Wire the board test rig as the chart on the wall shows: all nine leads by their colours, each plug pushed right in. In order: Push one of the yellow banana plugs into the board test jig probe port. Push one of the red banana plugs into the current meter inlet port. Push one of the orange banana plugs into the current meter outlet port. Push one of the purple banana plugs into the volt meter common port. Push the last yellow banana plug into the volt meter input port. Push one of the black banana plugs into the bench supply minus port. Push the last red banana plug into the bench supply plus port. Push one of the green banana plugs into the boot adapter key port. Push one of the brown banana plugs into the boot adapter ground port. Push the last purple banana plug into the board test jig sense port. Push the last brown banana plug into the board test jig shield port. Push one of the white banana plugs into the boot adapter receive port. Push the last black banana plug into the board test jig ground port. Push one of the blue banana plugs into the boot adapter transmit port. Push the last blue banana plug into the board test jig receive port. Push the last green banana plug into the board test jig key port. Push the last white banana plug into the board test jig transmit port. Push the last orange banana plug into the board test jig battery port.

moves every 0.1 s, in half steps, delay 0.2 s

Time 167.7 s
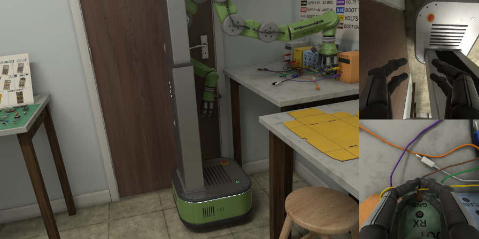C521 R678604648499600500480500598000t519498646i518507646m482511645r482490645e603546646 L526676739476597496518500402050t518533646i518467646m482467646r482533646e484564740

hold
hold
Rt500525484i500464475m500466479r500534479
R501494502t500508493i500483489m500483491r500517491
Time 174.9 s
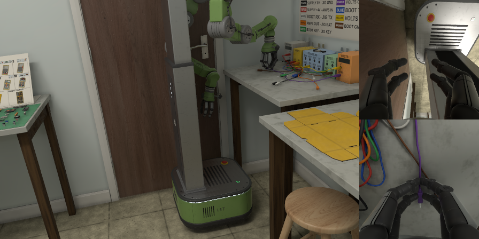C521 R628608728500600500406500467000t519497647i518507647m482513646r482491646e575549671 L526676739476597496518500402050t518533646i518467646m482467646r482533646e485564740

R550472419500590500500
R559488409500590500500e515500469
R560496406498590501500
R561496406498590501500
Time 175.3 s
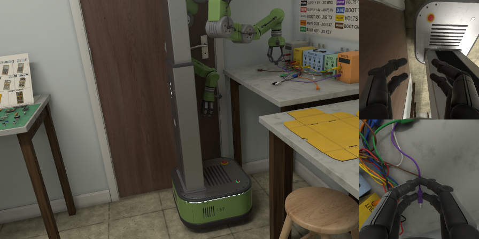C521 R635599717500600501402500518000t519497647i518507647m482513646r482491646e577548667 L526676739476597495518500402050t518533646i518467646m482467646r482533646e485564740

R560498406498588501500
R560502413498588501500
R566508421499590498500
R564514442499574498500
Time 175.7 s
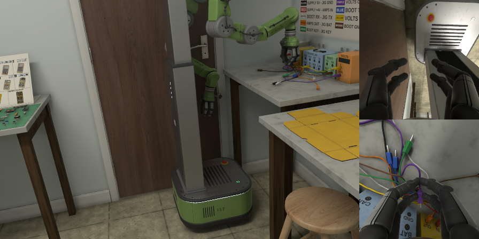C521 R649598695499600501439499580000t519498647i518507647m482513646r482491646e581549661 L526676739476597496518500402050t518533646i518467646m482467646r482533646e485563740

R552520469499544498500
R532516488499520498500
R514508496
hold
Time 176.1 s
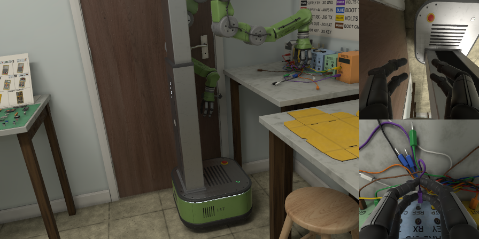C521 R662601685499600501480499598000t519498647i518507647m482513646r482491646e589550659 L526676739476597496518500402050t518533646i518467646m482467646r482533646e485563740

hold
R496498502500500500500
hold
hold
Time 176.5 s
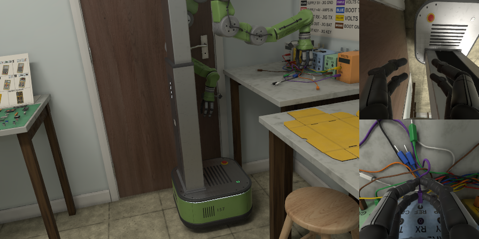C521 R663602684500600500482500598000t519498647i518507647m482513646r482491646e591550659 L526676739476597496518500402050t518533646i518467646m482467646r482533646e485563740

hold
hold
hold
hold
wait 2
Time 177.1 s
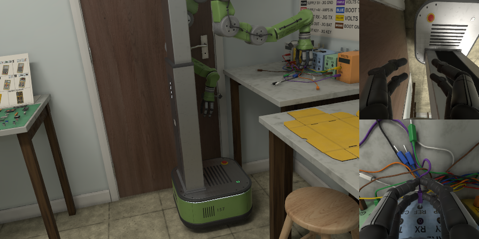C521 R663602685500600500482500598000t519498647i518507647m482513646r482491646e591550659 L526676739476597496518500402050t518533646i518467646m482467646r482533646e485563740

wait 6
R501504497
R503510497
R506510498
R508508499
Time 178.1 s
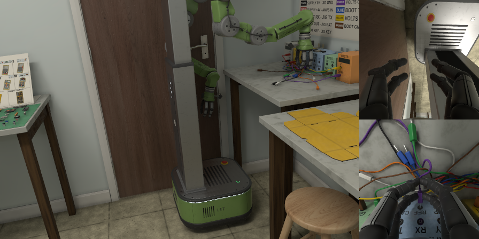C521 R663603684500600500482500598000t519498647i518507647m482513646r482491646e591550659 L526676739476597496518500402050t518533646i518467646m482467646r482533646e485563740

R512504502
R512502502
R512500502
R510498502
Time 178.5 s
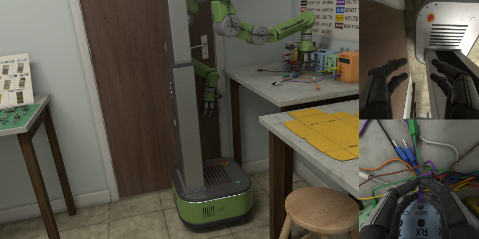C521 R665604685499600500482500598000t519498647i518507647m482513646r482491646e593550659 L526676739476597496518500402050t518533646i518467646m482467646r482533646e485563740

R504498500
R502496499499500498500
hold
R502498499
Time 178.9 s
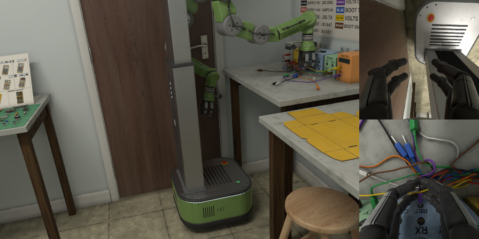C521 R666605685499600500482500598000t519498647i518507647m482513646r482491646e595550660 L526676739476597496518500402050t518533646i518467646m482467646r482533646e485563740

hold
R509496500
R516496502
R523496503
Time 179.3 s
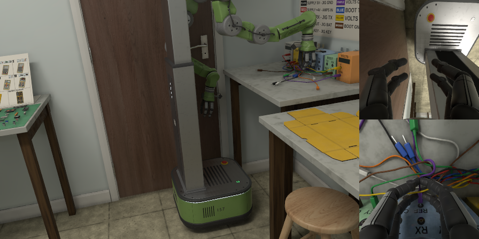C521 R667604685500600500482500598000t519498647i518507647m482513646r482491646e594550660 L526676739476597496518500402050t518533646i518467646m482467646r482533646e485563740

R526496504
R528494503t499529480
R526498504
hold
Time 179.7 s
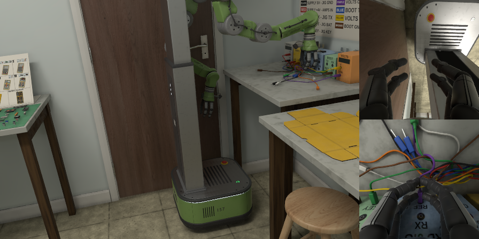C521 R669604686499600500482500598000t519498647i518507647m482513646r482491646e598548661 L526676739476597496518500402050t518533646i518467646m482467646r482533646e485563740

hold
R511496500
R504496498
R504498498
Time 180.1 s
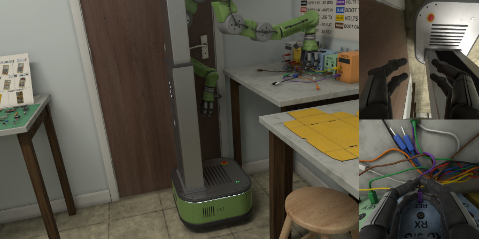C521 R670604686499600500482500598000t519498647i518507647m482513646r482491646e599547661 L526676739476597496518500402050t518533646i518467646m482467646r482533646e485563740

hold
R504496498
hold
Ri500459469r500538473
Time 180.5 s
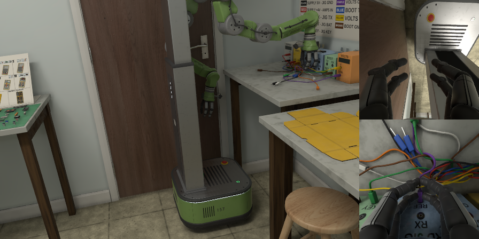C521 R670604686499600500482500598000t519498647i518507647m482513646r482491646e598548661 L526676739476597496518500402050t518533646i518467646m482467646r482533646e485563740

Rt500518488i500470480m500471484r500528483
R502494499t500497497i500495494m500492496r500505496
R499474498t500482500i500514500m500508501r500488501
R498452501499496498500t500480501i500518501m500511501r500485501
R484430509500472500500t500485501i500517502m500511501r500485501
R467426523500444500500t500495500i500508500m500506500r500493500
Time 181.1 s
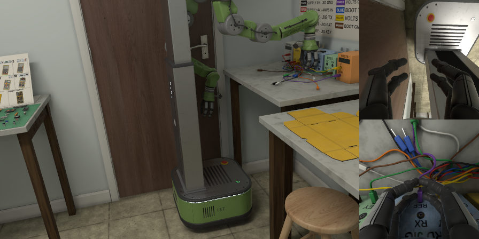C521 R670604686499600500482500598000t519494645i518506645m482514646r482490646e597548661 L526676739476597496518500402050t518533646i518467646m482467646r482533646e485563740

R446448545500430500500i500502500m500501500r500499500e466472513 Le500502500
R428478564500428500500
R418496573499426503500
R421502574499426503500
